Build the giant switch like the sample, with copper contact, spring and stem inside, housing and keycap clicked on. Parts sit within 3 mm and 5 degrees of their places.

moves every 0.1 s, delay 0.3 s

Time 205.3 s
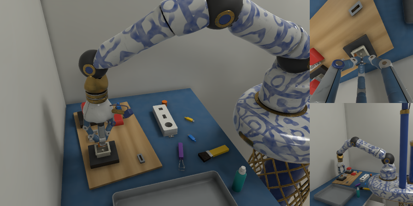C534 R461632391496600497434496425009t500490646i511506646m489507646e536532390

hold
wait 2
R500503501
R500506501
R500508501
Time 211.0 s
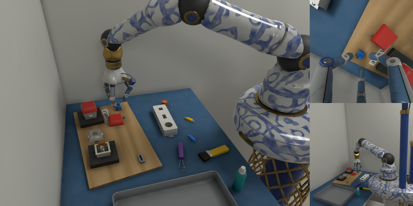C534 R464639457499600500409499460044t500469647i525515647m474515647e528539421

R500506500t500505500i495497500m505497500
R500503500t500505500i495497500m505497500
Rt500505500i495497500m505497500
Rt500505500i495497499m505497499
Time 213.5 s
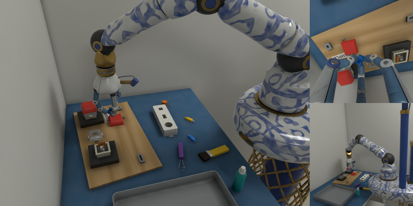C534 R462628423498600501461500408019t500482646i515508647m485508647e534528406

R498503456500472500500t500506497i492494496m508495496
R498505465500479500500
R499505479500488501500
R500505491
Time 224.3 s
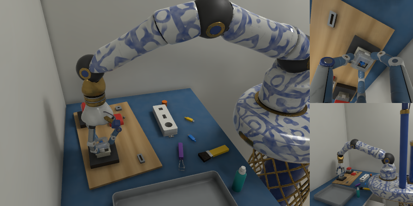C534 R460637392502600492404500471047t500471646i529517646m473516646e532539392

hold
R502500499
R502500499501500502500
R502501499503500505500
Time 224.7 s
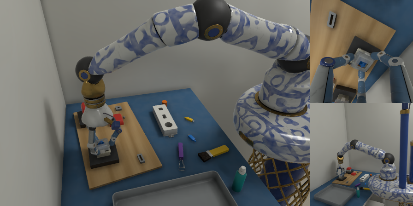C534 R461637392502600492404500471047t500472646i529518646m473516646e532539392

R502501499504500507500
R502501499504500507500
R501501500502500505500
R499501500501500502500
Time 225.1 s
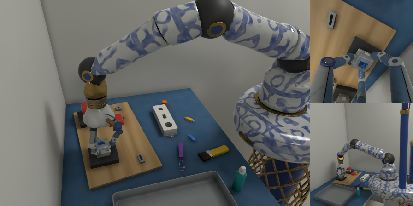C534 R461638392499600494404497471047t500472646i529518646m473516646e534537390

hold
hold
hold
R500500501
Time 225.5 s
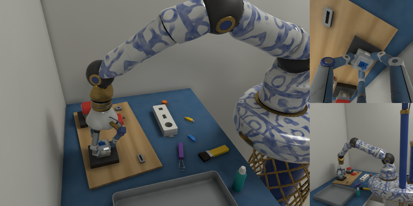C534 R461638392492600498405492471047t500472646i529518646m473516646e536535387

hold
R500500500
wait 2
R500502500t500513495i475490490m525490489
R500504500
R500506500
R500508500
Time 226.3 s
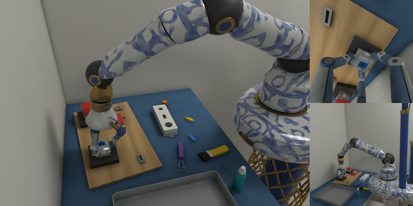C534 R461639392492600498405492471047t500472646i529518646m473516646e536535387

R500509500
R500510500
R500510500t500515494i479487491m522486490
hold
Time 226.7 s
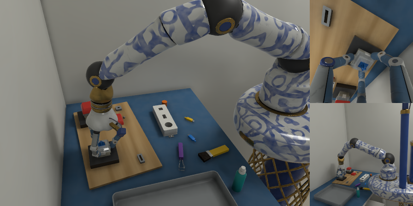C534 R461639392491600497405491471047t500472645i529518646m473517646e536535387

R500507501
R500504501
R500502500
R500499500
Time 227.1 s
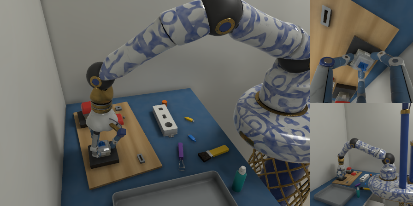C534 R461640392491600497405491471047t500472645i529517645m473516646e536535387

R500497500
R500497501
R500497501
hold
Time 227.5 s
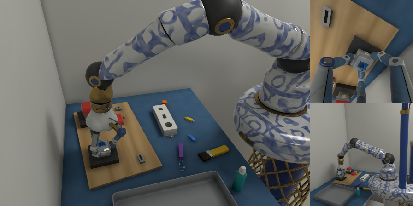C534 R461639392492600498405492471047t500471645i529517646m473515646e536535387

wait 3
Rt500508498i489494497m511494496
R500499500t500501500i499500500m500500501
Rt500499500i501500500m499500500
R501500500t500499500i501501500m499501500
Rt500498499i501501499m499501499
Rt500498499i501501499m498501499
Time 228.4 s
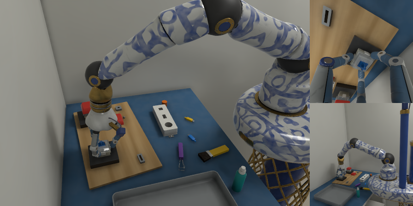C534 R461639392492600498405492471050t500470646i531517646m472516647e536535387

R500499500t500490500i507504500m493504500
R500497500t500485501i512507501m488507500
R500492500t500482501i515509501m485509500
R500487502i509506500
R501480508t500493500i503502500m494504500
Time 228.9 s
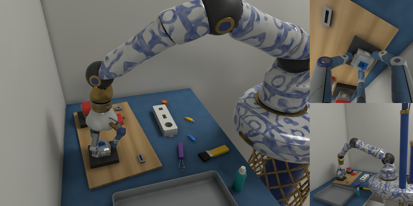C534 R461639392492600498405492471062t500462646i536520646m467519646e536534387

R502476517500500499500
R502478531500500498500e502489512
R503485545501500497500
R503494552501500497500
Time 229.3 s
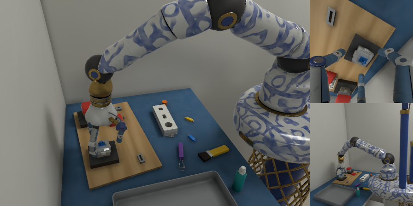C534 R461632394492600498405491471090t500447647i546527647m454526646e538530390

R504502554501501497500
R504509553501501497500
R504513551
R504517543501500498500
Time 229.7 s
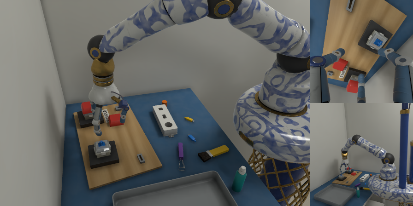C534 R462627413495600498404495471091t500447646i546527647m454527646e536528399

R503518533
R501516518
R500511507
R500507502
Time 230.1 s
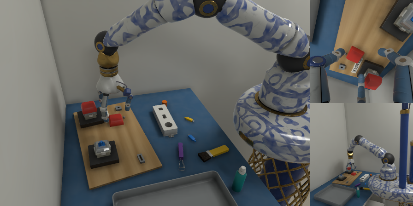C534 R464633433499600499404499472091t500447646i546527647m454527646e531533408

R500504500
hold
hold
hold
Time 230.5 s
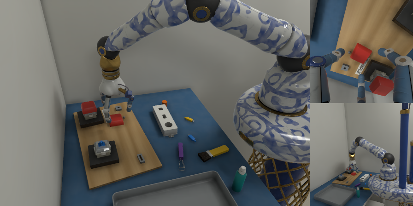C534 R464638436499600500404499472091t500447646i546527647m454527646e530535410

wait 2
R501505501t500505500i496498500m505497500
R501511501500500499500
R501515500t500505500i496498500
R501515499t500505500i496497500m504497500
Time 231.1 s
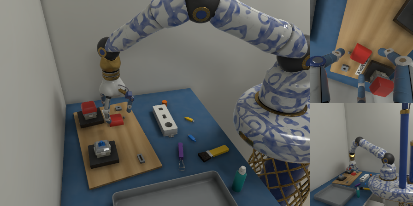C534 R464638436499600500404499472091t500447646i546527647m454527646e530535409

R500512500t500505500i496497500m504497500
R500509501t500505500i496497500m504498500
R500506500t500505500i496498500m504498500
R500503500t500505500i495498500m504498500
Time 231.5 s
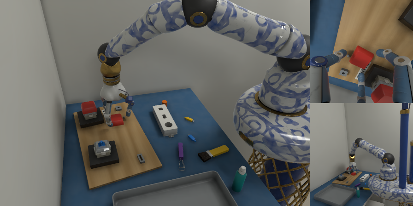C534 R465644436500600500404500472077t500454647i541524647m460523646e528539410

R500501500t500505500i495498500m504498500
Rt500505500i496497500m504498500
R500500500t500505500i496497500m504498500
Rt500505500i495497500m504498500
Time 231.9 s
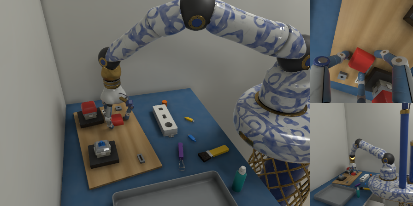C534 R465647436500600500404500472066t500460647i536521647m464520647e528540410

Rt500505500i499500500m500501500
Rt500502500i500501500
Rt500504499i492496498m507496498
Rt500508497i485491495m515491496
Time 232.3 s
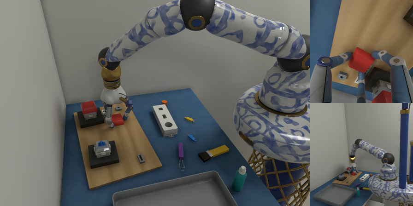C534 R464647436500600500404500472058t500466647i533518647m467519647e528540410

R500499500t500513496i481489493m519488494
R500494500m518490494
R500487499t500512496i482492494m518491494
R500477494e506488492
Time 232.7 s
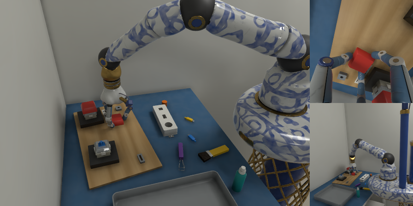C534 R464647436500600500404500472054t500468646i532517646m468518646e528540410

R499468486
R497464472
R496466461500499499500
R496472452
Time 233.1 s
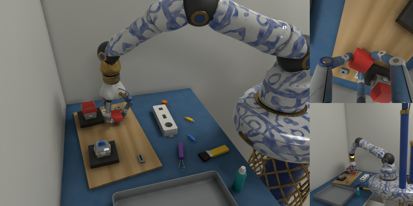C534 R464637434499600500404499472054t500468646i531517646m468518646e531534407

R495479448
R495486446
R495492446
R495500451500499499500m519492494
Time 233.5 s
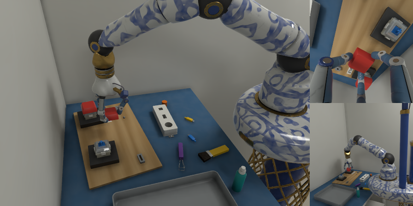C534 R463625415500600500404500471054t500468646i531517646m468518646e535529398

R496508461
R498512477
R499510490
R500507498
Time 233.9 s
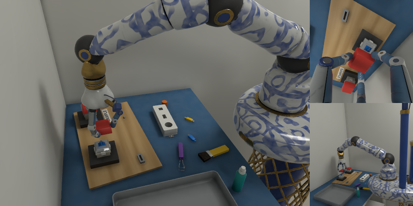C534 R461624396501600501405501470054t500468646i532517646m468518646e536531391

R500504500
hold
R500500500
hold
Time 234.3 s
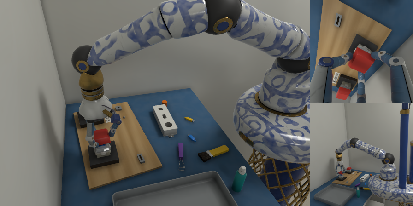C534 R460628392501600500405501470054t500468646i532517646m468518646e535535388

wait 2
R501502500500500501500
R501505500
R500507499501500501500
R500508500501500501500e500505494
R500507500i482493495m519493494
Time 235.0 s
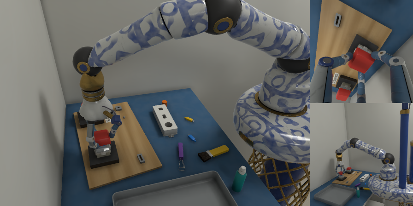C534 R461629391500600500405500470054t500468646i532517646m468518646e536535388

R500506500
R500504500
R500503500
hold
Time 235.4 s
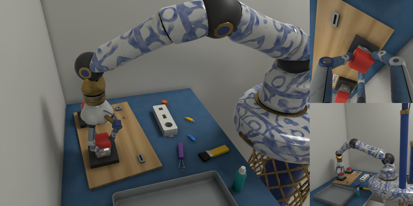C534 R461633391499600501405500470054t500469646i532518646m468519646e535537387

hold
Ri480493494
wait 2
R500502500
R500504500
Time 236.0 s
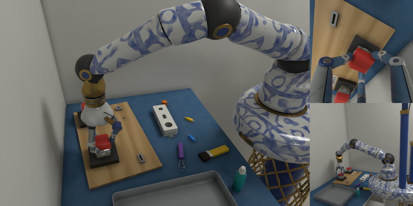C534 R460633391499600501405499470054t500469646i532518646m468519646e535537387

R500505500
R500505500
R500506500
R500507500
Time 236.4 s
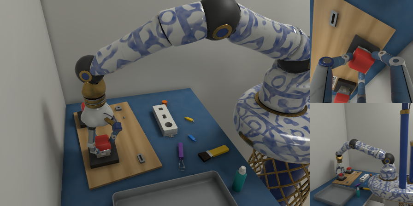C534 R460634391499600501405499470054t500469646i532518646m468519646e535537387

hold
hold
R500504500
R500501500
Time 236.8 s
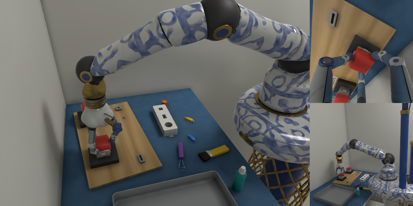C534 R460635391499600501405499470054t500470645i532518646m468519646e535538387

R500498500
R500495500
R500494500
R500494500
hold
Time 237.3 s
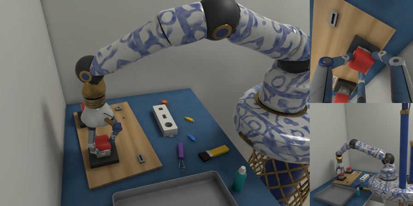C534 R460634391499600501405499470054t500469646i532518646m468519646e535537387

hold
hold
hold
hold
R500500500t500505499i490497498m510496498
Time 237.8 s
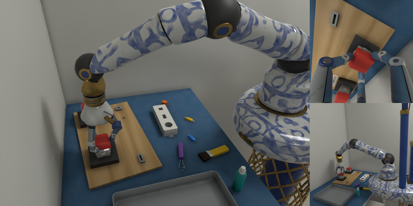C534 R460633391499600501405500470054t500469646i532518646m468519646e535537387

R500502500t500501500i499500500m501500500
R500503500t500499500i501500500m499501500
R500503500t500499500i501501500m499501500
R500502500t500498500i501501500m499501500
Rt500497500i502502500m498501500
R501499500t500488500i507505500m493505500
R501496500t500484500i512507500m489507500
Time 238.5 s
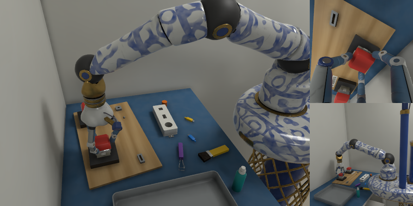C534 R460634391499600501405499470058t500467646i534519647m466520647e535537387

R500487500t500482500i514508500m486508500
R500479500t500486500i511506500m489506500
R502472501m494503499
R505467501
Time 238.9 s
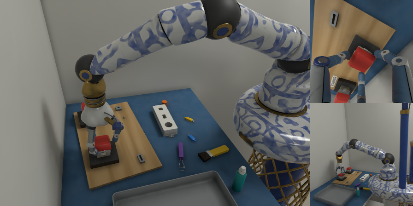C534 R461633391499600501405499470081t500453646i542525647m458525647e536536387

R512463502i501500500
R520462504
R529466506
R534472506
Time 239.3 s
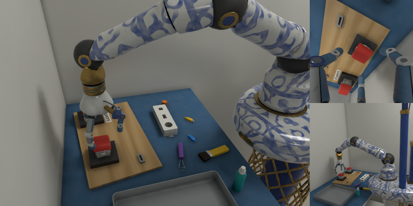C534 R462620391499600501405499470100t500442646i550529647m450529646e540527388

R531480506e526473499
R525488504e519482498
R516494502
R508497501
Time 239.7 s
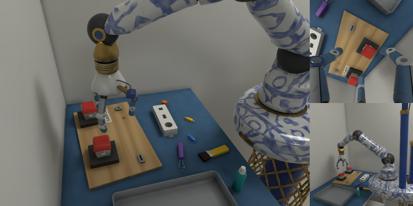C534 R474607394498600501405498470100t500442646i551529647m450529646e552513388

R503499501
hold
hold
hold
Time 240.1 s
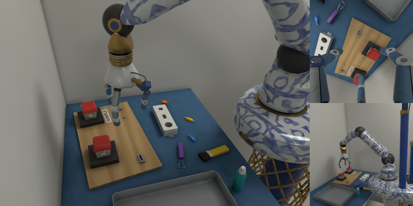C534 R480604395499600501405499470100t500442646i551529647m450529646e556510388

hold
hold
hold
hold
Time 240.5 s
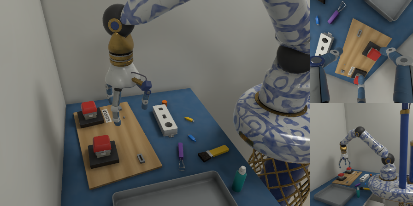C534 R480604395499600501405499470100t500442646i551529647m450529646e556510388

hold
hold
hold
hold
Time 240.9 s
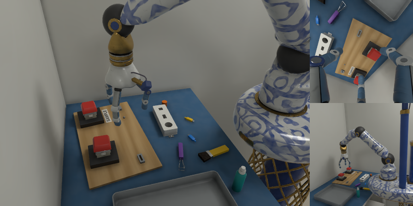C534 R480604395499600501405499470100t500442646i551529647m450529646e555510388

done
